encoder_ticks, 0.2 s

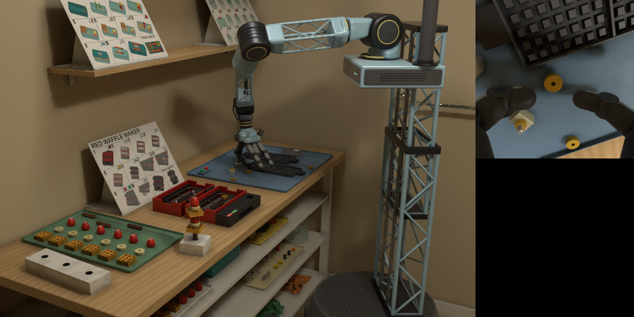R joints -14 90 -47 101 -85 -53 -38, 563 -230 42, -7 9 -99, -63 77 11, 40, tips 0 -33 158, 30 125 157, 0 31 160, -30 125 157. Torso joints 843. Camera 612 2224 825, 0 -96 -29, -100 0 0
1893,3077,1511,3201,1085,1443,1621,40,0,-33,158,30,125,157,0,31,160,-30,125,157,843

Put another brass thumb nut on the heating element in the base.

1897,3092,1521,3187,1094,1450,1621,30,0,-27,158,30,125,157,0,26,160,-30,124,157,843
